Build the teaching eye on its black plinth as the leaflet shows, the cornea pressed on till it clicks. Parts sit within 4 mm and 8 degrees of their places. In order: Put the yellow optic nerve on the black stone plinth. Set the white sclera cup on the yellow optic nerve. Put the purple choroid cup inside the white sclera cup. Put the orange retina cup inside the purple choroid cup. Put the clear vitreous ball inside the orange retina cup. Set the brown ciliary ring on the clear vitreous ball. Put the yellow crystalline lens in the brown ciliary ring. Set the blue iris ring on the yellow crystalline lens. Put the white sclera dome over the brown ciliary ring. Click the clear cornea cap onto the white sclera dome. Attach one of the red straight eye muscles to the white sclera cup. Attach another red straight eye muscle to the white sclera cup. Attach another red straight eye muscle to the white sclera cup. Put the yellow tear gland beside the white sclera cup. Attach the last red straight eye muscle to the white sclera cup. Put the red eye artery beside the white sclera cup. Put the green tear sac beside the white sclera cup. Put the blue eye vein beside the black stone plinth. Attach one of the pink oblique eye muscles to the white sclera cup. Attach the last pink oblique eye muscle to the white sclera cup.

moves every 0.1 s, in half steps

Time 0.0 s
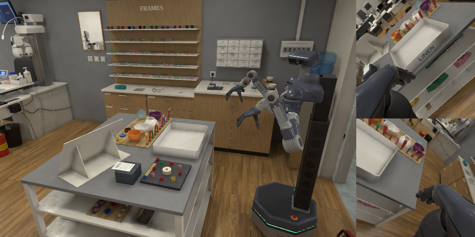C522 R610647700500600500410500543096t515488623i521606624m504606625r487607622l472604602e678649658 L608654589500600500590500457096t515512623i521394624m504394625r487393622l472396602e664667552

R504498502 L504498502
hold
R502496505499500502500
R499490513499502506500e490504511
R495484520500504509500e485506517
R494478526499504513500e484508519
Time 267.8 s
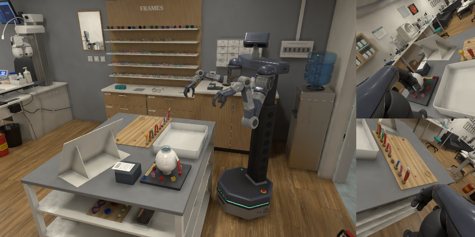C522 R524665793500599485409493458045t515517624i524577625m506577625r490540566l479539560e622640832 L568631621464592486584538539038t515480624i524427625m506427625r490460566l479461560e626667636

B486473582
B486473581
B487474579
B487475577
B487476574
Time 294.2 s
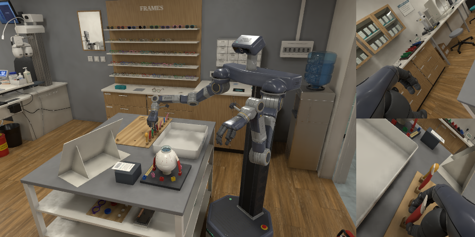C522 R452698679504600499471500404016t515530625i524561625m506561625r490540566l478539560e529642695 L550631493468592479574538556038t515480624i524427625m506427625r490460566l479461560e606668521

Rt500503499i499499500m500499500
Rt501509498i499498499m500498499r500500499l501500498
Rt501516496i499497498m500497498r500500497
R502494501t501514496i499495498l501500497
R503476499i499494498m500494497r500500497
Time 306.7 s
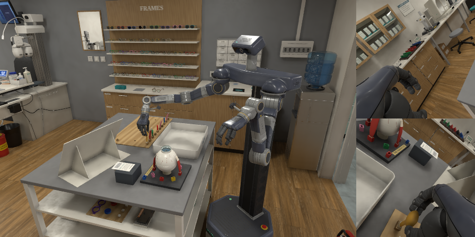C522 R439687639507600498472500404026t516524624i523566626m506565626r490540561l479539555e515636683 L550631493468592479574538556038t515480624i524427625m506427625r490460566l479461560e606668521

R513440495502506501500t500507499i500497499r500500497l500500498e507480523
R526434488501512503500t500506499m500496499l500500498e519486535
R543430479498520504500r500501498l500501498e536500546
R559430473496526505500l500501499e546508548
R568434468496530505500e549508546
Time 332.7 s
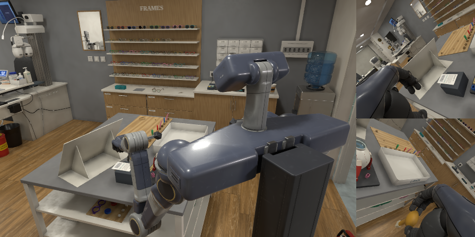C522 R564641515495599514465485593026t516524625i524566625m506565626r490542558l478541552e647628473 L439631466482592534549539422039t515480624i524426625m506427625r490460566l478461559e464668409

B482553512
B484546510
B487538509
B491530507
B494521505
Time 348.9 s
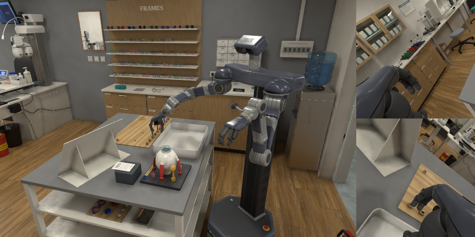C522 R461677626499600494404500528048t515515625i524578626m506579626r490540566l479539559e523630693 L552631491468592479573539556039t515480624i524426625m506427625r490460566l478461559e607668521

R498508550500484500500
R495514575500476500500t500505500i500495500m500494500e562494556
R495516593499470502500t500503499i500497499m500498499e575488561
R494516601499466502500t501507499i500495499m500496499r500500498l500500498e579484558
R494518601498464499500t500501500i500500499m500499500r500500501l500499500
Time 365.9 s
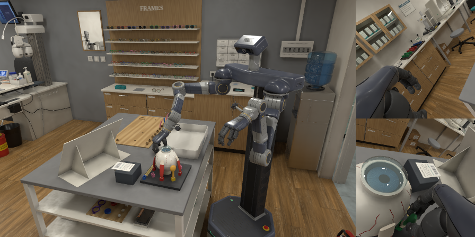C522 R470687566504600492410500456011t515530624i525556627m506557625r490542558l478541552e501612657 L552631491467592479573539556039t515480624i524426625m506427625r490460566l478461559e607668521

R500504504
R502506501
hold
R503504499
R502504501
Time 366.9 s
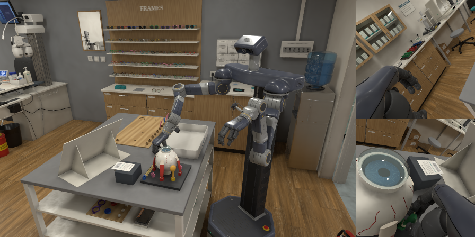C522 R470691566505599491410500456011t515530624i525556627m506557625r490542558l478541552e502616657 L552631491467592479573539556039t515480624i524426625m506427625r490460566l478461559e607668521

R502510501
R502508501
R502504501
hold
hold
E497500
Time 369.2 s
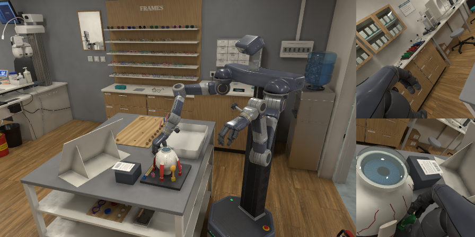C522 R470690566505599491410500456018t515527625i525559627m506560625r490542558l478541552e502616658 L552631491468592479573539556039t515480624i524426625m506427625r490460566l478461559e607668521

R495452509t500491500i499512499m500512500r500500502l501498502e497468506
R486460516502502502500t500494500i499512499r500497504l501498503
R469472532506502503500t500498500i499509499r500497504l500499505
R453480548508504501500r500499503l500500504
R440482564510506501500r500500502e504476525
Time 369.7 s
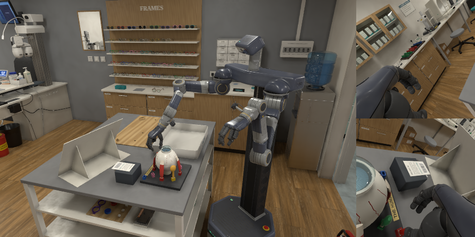C522 R463682573503600494409501458035t515521625i524572626m506571625r490540562l478539557e502609662 L552631491467592479573539556039t515480624i524426625m506427625r490460566l478461559e607668521

R436484576512506502500r500500502l500500502e506472527
R440486580510504501500i500499500r500500502e508482529
R443488583510504499500r500500502e510490532
R449490588510506497500r500500502e512488530
R452490590510506497500l501500501e512492530
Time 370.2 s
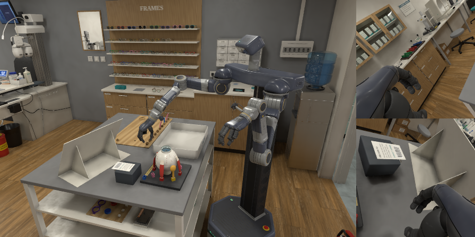C522 R445679598504600505407505463034t515522625i523571626m506571625r490540565l478539559e504603671 L552631491467592479573539556039t515480624i524426625m506427625r490460566l478461559e607668522

R456492593508504497500e515496535
R462494593509502495500e514496530
R468496596509502495500e515502533
R474496597507502495500e517504533
R479498600505502495500e519504535 Le496502497
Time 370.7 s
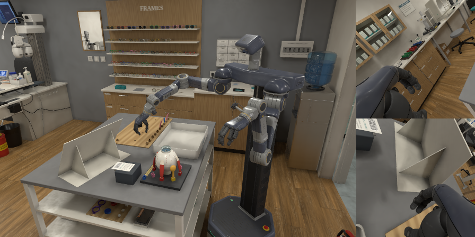C522 R435678625509599512407512466034t515522625i523571626m506571625r490540566l479539560e509603681 L552631491468592479573539556039t515480624i524426625m506427625r490460566l478461559e607668522

R483498601505502495500e519508533
R489498602503502492500e521512535
R493500602501500492500e523512534
R499502603501500494500e525512534
R505502604501500494500e526512532
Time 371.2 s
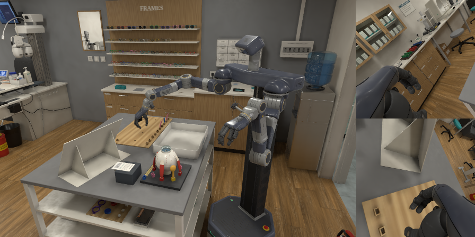C522 R433678653515598513407519467034t515522625i523571626m506571625r490540566l479539560e516605691 L552631491467592479573539556039t515480624i524426625m506427625r490460566l478461559e607668521

R509504602499498494500e530518533
R514504601497496495500e526520530
R519506602497496495500e532518531
R524506600496498497500e530518529
R530508599494498497500e532524527
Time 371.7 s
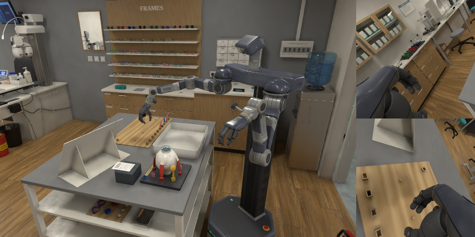C522 R437680681519598511409522464034t515522625i523571626m506571625r490540566l479539560e525610700 L552631491468592479573539556039t515480624i524426625m506427625r490460566l478461559e607668521

R534508598492496499500e536520528
R540512597492494499500
R543510595492494501500
R547512592491496505500
R553514591491496507500
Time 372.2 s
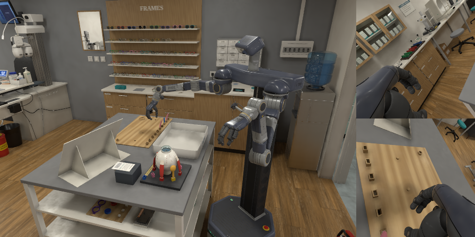C522 R448684708517599503411517458034t515522625i523571626m506571625r490540566l479539560e536617708 L552631491467592479573539556039t515480624i524426625m506427625r490460566l478461559e606668521

R558514589491494509500e544520519
R560514586490494511500
R563516580490496511500
R560516573492496513500
R550512556494496511500
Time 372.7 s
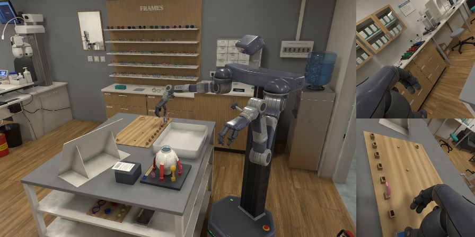C522 R462688728507600496411504454034t515522625i523571626m506571625r490540566l479539560e548624712 L552631491468592479573539556039t515480624i524426625m506427625r490460566l478461559e607668521

R537508538497498510500
R519502519
hold
R504498499
hold
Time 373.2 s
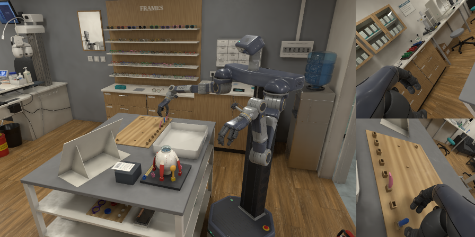C522 R467689733503600494412500453034t515522625i523571626m506571625r490540566l479539560e551626712 L552631491468592479573539556039t515480624i524426625m506427625r490460566l478461559e607668521

R504500501t500506500i500495500m500496500
R502516498t500507500i500494500m500495500
R503532496i500494500m500495500
R505536497498498500500t500506500i500494500m500495500e487510490
R505530497t500505500i500494500m500495500
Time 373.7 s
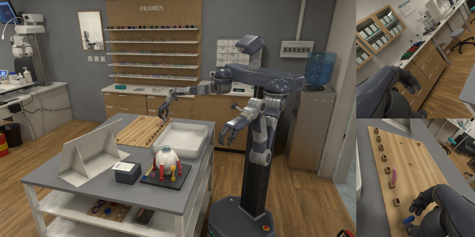C522 R467696732503600493412500452018t515530625i524563626m506565625r490540566l479539560e550628711 L552631491468592479573539556039t515480624i524426625m506427625r490460566l478461559e607668521

R502516498500500500500t500506500i500494500m500495500
Rt500506500i500494500m500495500
Rt500506500i500494500m500495500
Rt500506500i500494500m500495500
Rt500501499i500498499m500495499
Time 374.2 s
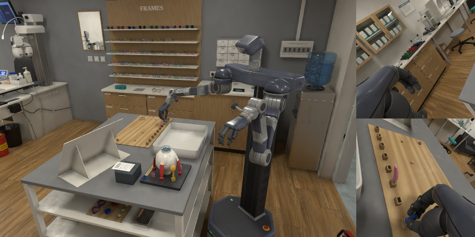C522 R467698732504600493412500452005t515536625i524555627m506558626r490540566l479539560e549629710 L552631491467592479573539556039t515480624i524426625m506427625r490460566l478461559e607668521

Rm500497500
Rt501509497i499495498m500498498l500500499
Rt501515496i499493498m500497498r500500497l500500498
Rl501500497
Rr500500497
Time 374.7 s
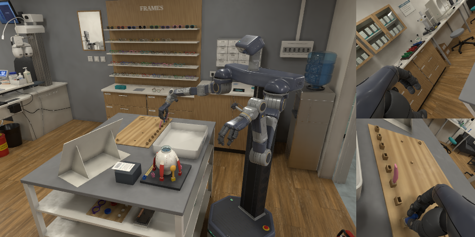C522 R467698732504600493412500452002t515538625i525554626m506557625r491540563l479539557e549629710 L552631491467592479573539556039t515480624i524426625m506427625r490460566l478461559e607668521

Rm500495498r500500497l501500497
hold
R502496498r500500497l500500498
R502484498t501511497r500500497l500500498
R502472500
R502468500t501510497i498496499m499495498r499501498l500501498
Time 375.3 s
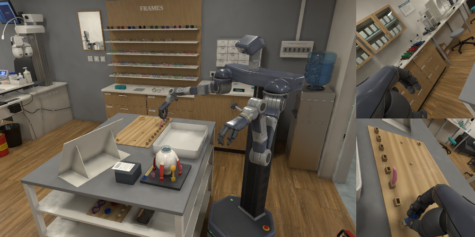C522 R467695732503600494412500452002t515538625i525554626m507558625r491540559l479539554e550628711 L552631491468592479573539556039t515480624i524426625m506427625r490460566l478461559e607668521

R504474499t501509497m499496498
R504484499l500501499
Rm500495497r500502499l500501499
Rt501508498m500495498
Rl500501500
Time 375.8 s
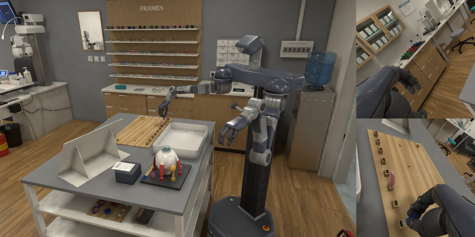C522 R467692732504600494412500452002t515539625i524554626m506558625r490542557l478541552e551627712 L552631491468592479573539556039t515480624i524426625m506427625r490460566l478461559e607668521

hold
hold
Re499518492
Re496528489
Re496524489
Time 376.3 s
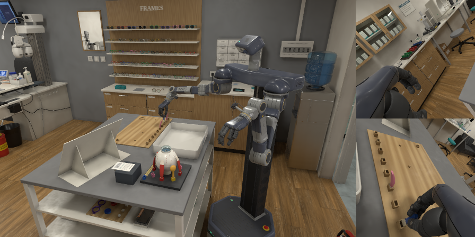C522 R467692732503600493412500452002t515538625i524554626m506558625r490542557l478541552e551630711 L552631491468592479573539556039t515480624i524426625m506427625r490460566l478461559e607668521

Re494524489
Re494524487
hold
hold
hold
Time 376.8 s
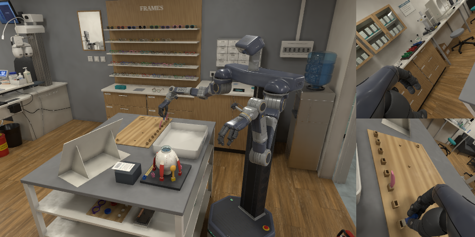C522 R467692732503600493412500452002t515538625i524554626m506558625r490542557l478541552e550634709 L552631491468592479573539556039t515480624i524426625m506427625r490460566l478461559e607668521

R511478496
R518458490500500498500
R515446480501500494500
R503444464501500492500
R487448448501502490500
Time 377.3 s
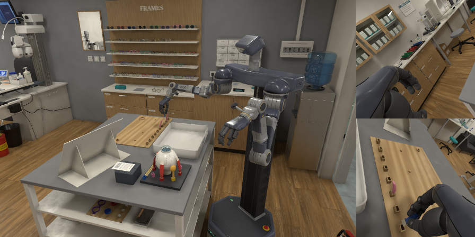C522 R469683729506600494412503452002t515538625i524554626m506558625r490542557l478541552e555632711 L552631491467592479573539556039t515480624i524426625m506427625r490460566l478461559e607668521

R474452431502502488500
R465458418502502486500
R462462412502502488500
R459468407503502490500e459478492
R461472405505502491500e455474489
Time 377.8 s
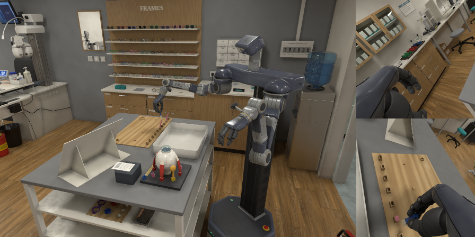C522 R460671706518598497412515454002t515538625i524554626m506558625r490542557l478541552e547628710 L552631491468592479573539556039t515480624i524426625m506427625r490460566l478461559e607668521

R462476403505502493500e452478485
R464480402505502493500
R466482400505502495500
R468482398505502497500
R472484401506504499500
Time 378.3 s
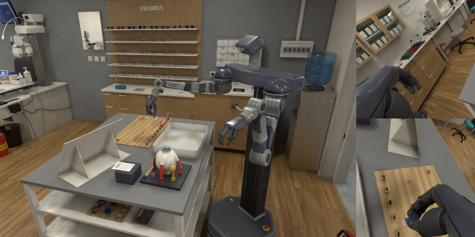C522 R449666679525597501413523457002t515538625i524554626m506558625r490542557l478541552e534623704 L552631491468592479573539556039t515480624i524426625m506427625r490460566l478461559e607668521

R474486399506504499500e452482469
R477488398504502499500e451480464
R479488396504502501500
R483490396504502503500
R485492395504500503500
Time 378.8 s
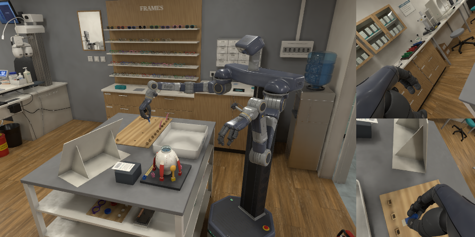C522 R442663651525597505412525461002t515538625i524554626m506558625r490542557l478541552e521619694 L552631491468592479573539556039t515480624i524426625m506427625r490460566l478461559e607668521

R489492395503500505500e455486451
R491492396503502505500e459484450
R495492394501502504500e460490444
R497496394501500506500e462490442
R501498395501500506500
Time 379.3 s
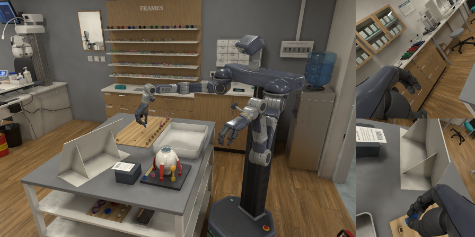C522 R439662622522597508410523462002t515538625i524554626m506558625r490542557l478541552e510616680 L552631491468592479573539556039t515480624i524426625m506427625r490460566l478461559e607668521

R503498395499500506500
R505498394499500508500
R509500394499500508500
R513502397497500506500e478494432
R515504397497500508500e482492433
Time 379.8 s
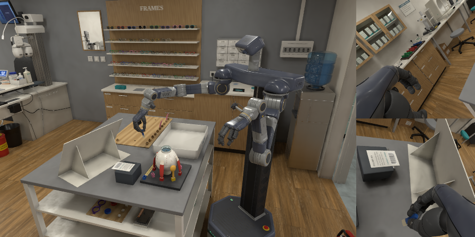C522 R440662593516598507409518462002t515538625i524554626m506558625r490542557l478541552e503615663 L552631491468592479573539556039t515480624i524426625m506427625r490460566l478461559e607668521

R517506397497498508500e486500429
R519508398495498507500e490502430
R521512398495498507500
R523514400495498507500
R525518401493498507500
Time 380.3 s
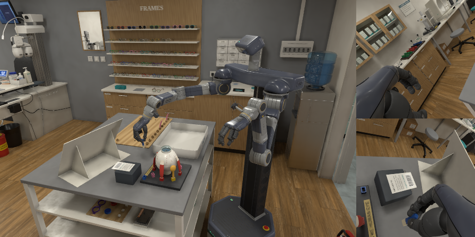C522 R445665564510599503409511460002t515538625i524554626m506558625r490542557l478541552e500616644 L552631491468592479573539556039t515480624i524426625m506427625r490460566l478461559e607668521

R526522403493498507500
R525528409493498507500e510512429
R523534414491496507500e512508433
R517540428493496505500
R513544441493498505500
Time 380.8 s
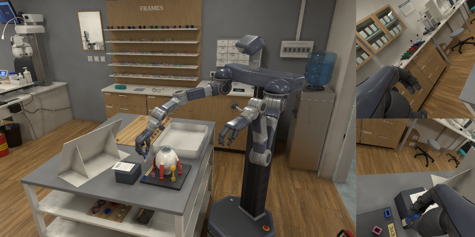C522 R450674540505600497410503457002t515538625i524554626m506558625r490542557l478541552e503619626 L552631491467592479573539556039t515480624i524426625m506427625r490460566l478461559e607668521

R504550456
R497554467495498503500
R491550478
R489542490
R494524497
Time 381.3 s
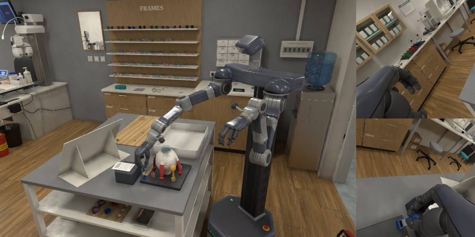C522 R448688531503600494410500456002t515538625i524554626m506558625r490542557l478541552e509625614 L552631491467592479573539556039t515480624i524426625m506427625r490460566l478461559e607668521

hold
hold
hold
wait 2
R501498504
hold
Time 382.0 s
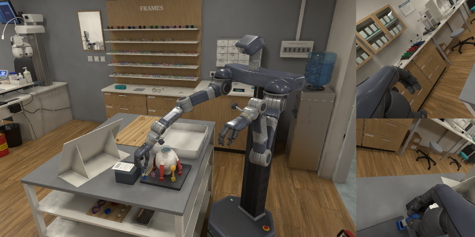C522 R448689531503600494410500456002t515538625i524554626m506558625r490542557l478541552e509625614 L552631491467592479573539556039t515480624i524426625m506427625r490460566l478461559e607668521

R503498505t500509497
hold
hold
hold
R503498505498500500500t501507498i499497499m500496498r500500501
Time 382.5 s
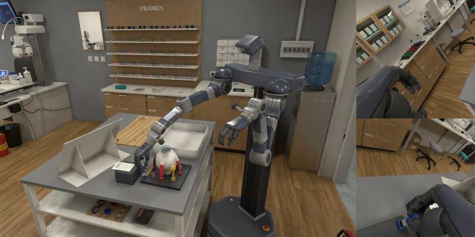C522 R448689531503600494410500456002t515538625i524554626m506558625r490542557l478541552e509625614 L552631491467592479573539556039t515480624i524426625m506427625r490460566l478461559e607668521

R507500505495498503500l501499501
R507502505495498503500r500500502
R507504505
R504504503
hold
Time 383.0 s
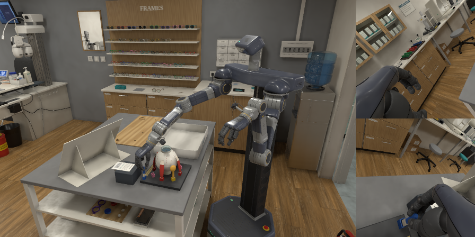C522 R449690531502600492411498455003t515538625i524554626m506558625r490542559l479540553e508627617 L552631491467592479573539556039t515480624i524426625m506427625r490460566l478461559e607668521

R502502500
R502504502
R504506503
R501506504
R501508504
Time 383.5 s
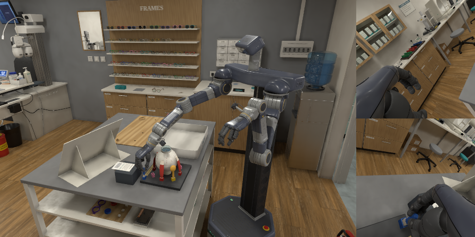C522 R449692531502600492411498455003t515538625i524554626m506558625r490542559l479540553e509628616 L552631491467592479573539556039t515480624i524426625m506427625r490460566l478461559e607668521

R504510503
R504510503
R504510503
R502508502
R502504502
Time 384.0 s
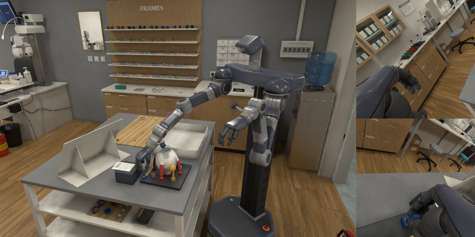C522 R449695531502600492411498455002t515538625i524554626m506558625r490542559l479540553e510629616 L552631491467592479573539556039t515480624i524426625m506427625r490460566l478461559e607668521

hold
Rt501508497i499496498m500495498
Rt501509497i499495498r500500499
Rt501506498i499497499m500496499
R504502503t500502500i500499500m500499500r499500500
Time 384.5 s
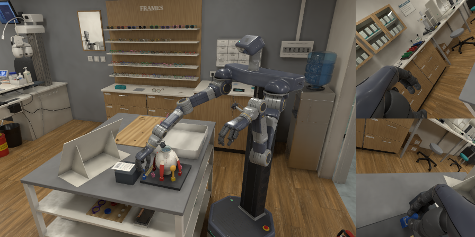C522 R449695531501600492411498455003t515538625i524554626m506558625r490542559l479540553e510629615 L552631491467592479573539556039t515480624i524426625m506427625r490460566l478461559e607668521

Rt500499500i500501500m500501500r500500501
Rt500498500i500503500m500503500
R501496504t500497500i500504500m500504500
R501474504t500495500i500506500m500505500
R501452508t500488500i499513500m500512500r500499503l500499502e486476516
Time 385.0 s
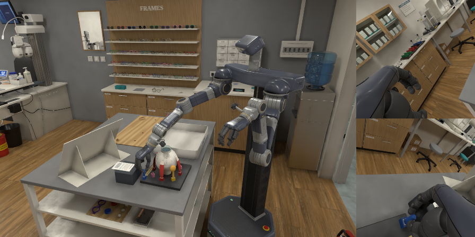C522 R449692531501600492411498455013t515533625i524560626m506563625r490542560l479540553e509628616 L552631491468592479573539556039t515480624i524426625m506427625r490460566l478461559e607668521

R504444515t500484500i499515500m500516500r500498503l500498503
R504446525500498500500i500513500m500510500r500498503
R507456546500496500500t500493499r500499503l500500502
R510466570500494500500m500499500l500500502
R513478591500492500500e483500603
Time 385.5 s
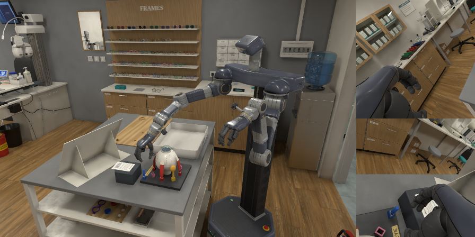C522 R450681541501600492412497453041t515519624i524575626m506575625r490540564l479539557e503624631 L552631491467592479573539556039t515480624i524426625m506427625r490460566l478461559e607668521

R516484601500490500500r500500502l500500502
R515488603500490498500i500499499
R518494602502490498500
R517498602502490498500e518506598
R517500602500490498500l501500501e525504595
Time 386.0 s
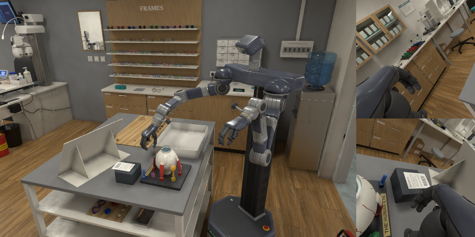C522 R454678568501600493417497445040t515519624i524574625m506574625r490540566l478539559e505626661 L552631491467592479573539556039t515480624i524426625m506427625r490460566l478461559e607668521

R515500603500490498500e531506591
R515502603502490498500e538506586
R516502601502490500500e543506581
R517502602500490500500e549504578
R517504602500490498500
